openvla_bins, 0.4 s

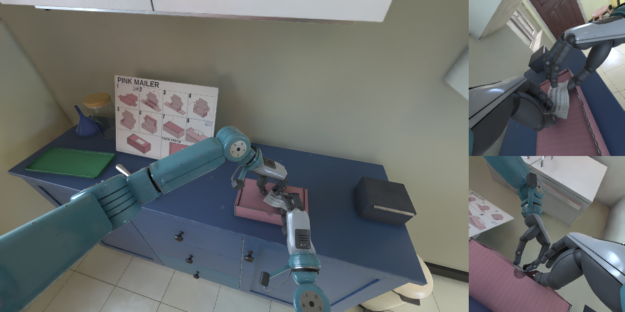R 141 135 542, -2 -29 96, 9 -95 -28, 21, tips 16 27 124, 21 63 125, 4 63 125. L 109 107 592, 4 72 70, -99 12 -6, 17, tips 15 -32 124, 21 -66 126, 4 -62 125. Base. Head 10 44. Camera 1361, 0 -72 -69

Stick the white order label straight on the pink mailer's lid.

128 128 127 128 128 128 45 128 130 128 128 128 128 128 128 128 128 128 128 128 128 128 47 128 128 128 127 130 128 128 128 128 128 128 128 128 128
